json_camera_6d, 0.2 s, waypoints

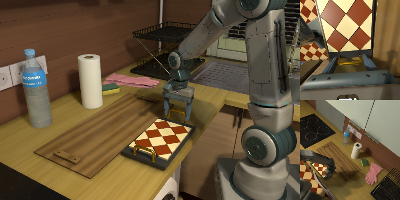R 105 58 1054, -2 90 43, -88 -22 43, 78. Base. Camera 559, 2 -90 -43
{"arm": {"position": [0.105, 0.058, 1.054], "rotation": [-0.480, 0.368, -0.796, -0.877, -0.220, 0.427], "gripper": 0.078}, "base": [0.000, 0.000, 0.000]}

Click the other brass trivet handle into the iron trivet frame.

{"arm": {"position": [0.105, 0.062, 1.056], "rotation": [-0.480, 0.368, -0.796, -0.877, -0.220, 0.427], "gripper": 0.068}, "base": [0.000, 0.000, 0.000]}
